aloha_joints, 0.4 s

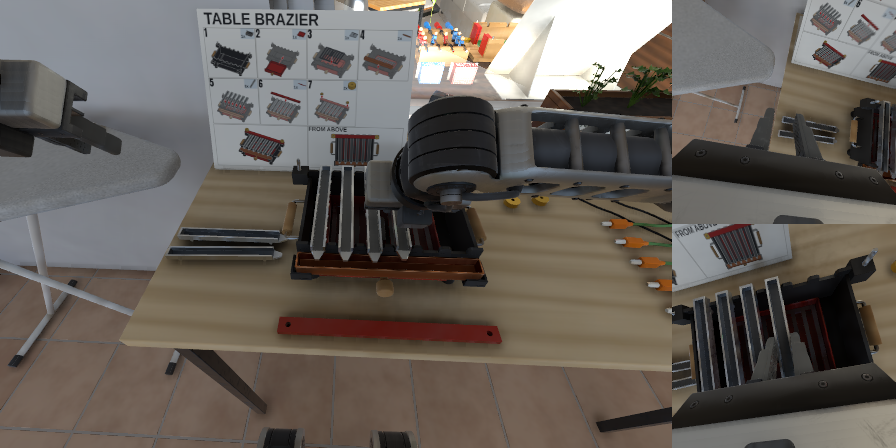R joints 80 33 -83 128 -128 98 91, 422 -84 104, 54 -1 -84, -3 -100 0, 20. L joints 115 82 -95 133 -101 80 51, 414 300 210, 57 -1 -82, -3 -100 0, 28. Torso joints 357. Base. Head 1 49. Camera 118 2 407, 66 1 -75, 2 -100 0
[2.002, 1.424, -1.653, 2.313, -1.761, 1.388, 0.884, 0.25, 1.401, 0.580, -1.445, 2.226, -2.242, 1.710, 1.583, 0.18, 0.357, 0.000, 0.000, 0.000, 0.022, 0.853]

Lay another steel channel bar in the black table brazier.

[2.002, 1.424, -1.653, 2.314, -1.762, 1.388, 0.884, 0.25, 1.392, 0.583, -1.469, 2.259, -2.306, 1.716, 1.613, 0.00, 0.357, 0.000, 0.000, 0.000, 0.020, 0.852]
